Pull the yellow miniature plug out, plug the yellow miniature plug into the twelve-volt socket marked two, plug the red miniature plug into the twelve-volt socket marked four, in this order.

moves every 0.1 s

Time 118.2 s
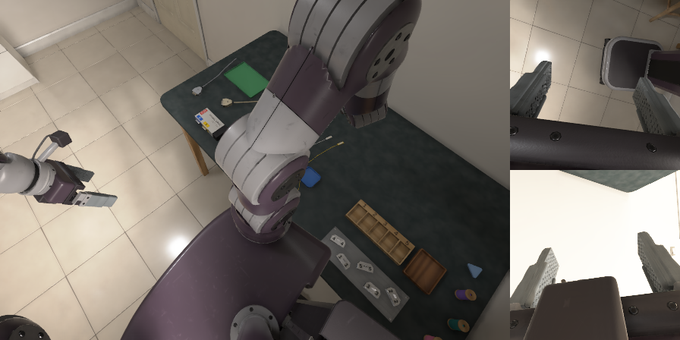C564 R561627381510556582400507507094e525538307 L410645311528593522576492435094e424546256

R500499499 L500499499
R498502498499499500500
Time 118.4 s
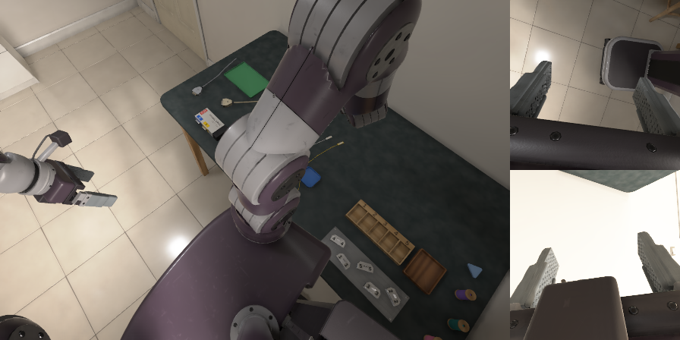C564 R561627381509556582400507507094e525538307 L410645311528593522576492435094e424546256

R493513494495497499500
R484532487487492498500
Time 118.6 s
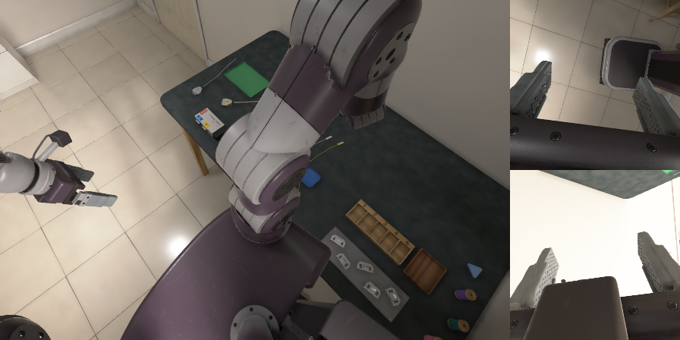C564 R559631380508560580400508503094e526538308 L410645311528593522576492435094e424546256

R475552477478485497500e508510512 Le499500500
R468568464471478494500e511516517
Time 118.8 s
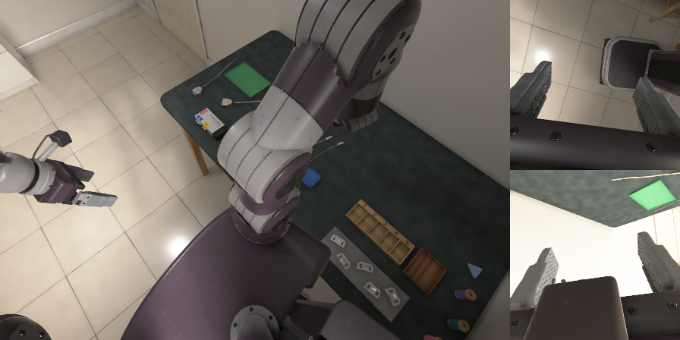C564 R553643374500573568401511489094e528540310 L410645311528593522576492435094e424545256

R467576449466473491500e511519520 Le500500499
R469578435462466487500e510524524 Le500499500
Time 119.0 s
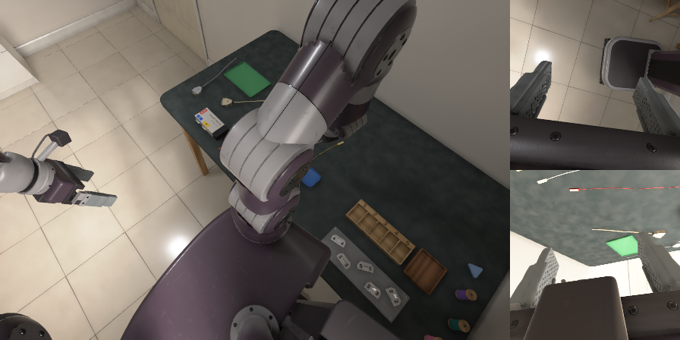C564 R548656366495585553405512472094e530544314 L410645311528593522576492435094e424545256

R478573426462459482500e509528527 Le498499501
R489565424464452479500e507532529 Le499499500
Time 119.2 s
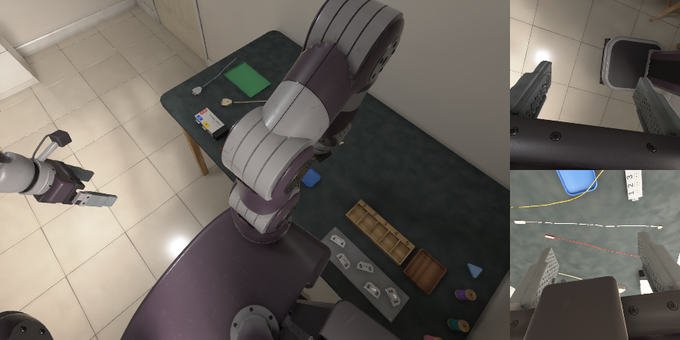C564 R542676347496598520425510434094e532551319 L410645311528593522576492435094e424545256

R499553432468448477500e503535529 Le499500500
R507542448476445477500e498537527 Le500500500
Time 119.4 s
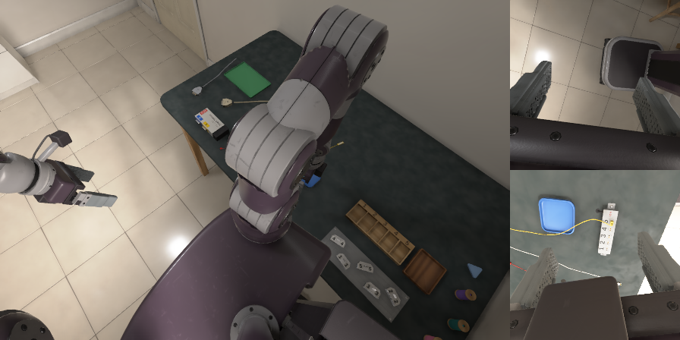C564 R543686334508600500457504410094e533558325 L410645311528593522576492435094e423545256

R508536466484443479500e495538524 Le499500500
R502529484491445483500e492537520 Le499500500
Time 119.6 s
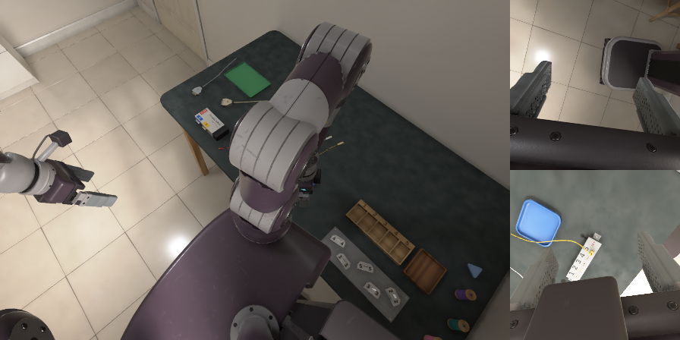C564 R545693328522597497496498400094e532566329 L410645311528593522576492435094e424545256

R494525497497448486500e489535516 Le500500500
R485520506502454491500e488531511 Le500500500
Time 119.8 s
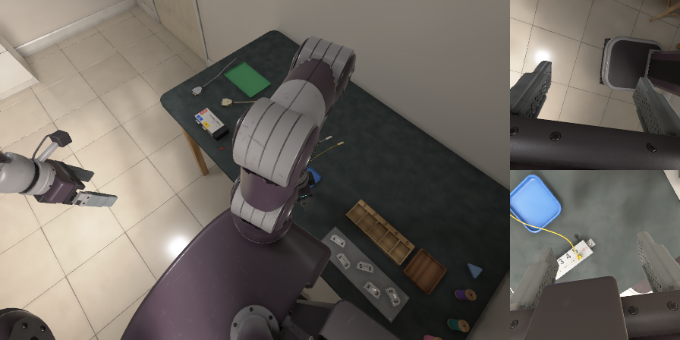C564 R543699328530595506533495406094e530574333 L410645311528593522576492435094e423545256

R479515508504462495500e489525506 Le500500500
R478511507505471498500e492520504
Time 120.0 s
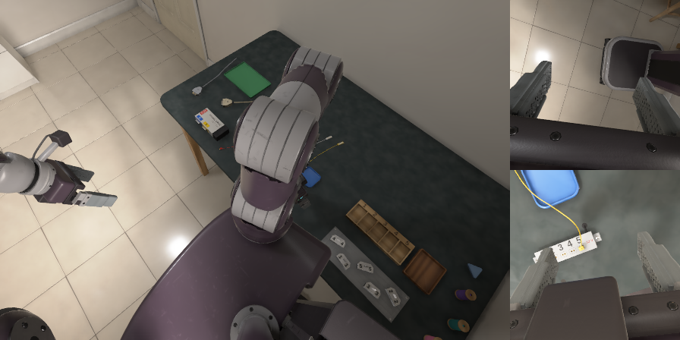C564 R538702330530594516556496417094e528579334 L410645311528593522576492435094e424545256

R482507504505481500500e495514501 Le501501499
R489503502503489501500
